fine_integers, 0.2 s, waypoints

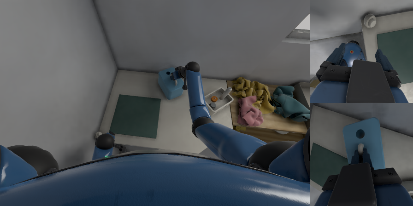R 664 -136 158, 41 31 -86, 40 -91 -14, 13. L 243 275 102, 16 30 -94, 88 -47 0, 94. Camera 93 -1 904, 45 -1 -89, -2 -100 0
66438,-13577,15792,-27682,-5323,-7028,1330,24335,27516,10231,-25133,-15073,-4357,9400

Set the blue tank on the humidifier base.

66441,-13583,17373,-27692,-5313,-7009,47,24352,27514,10241,-25134,-15071,-4356,9400
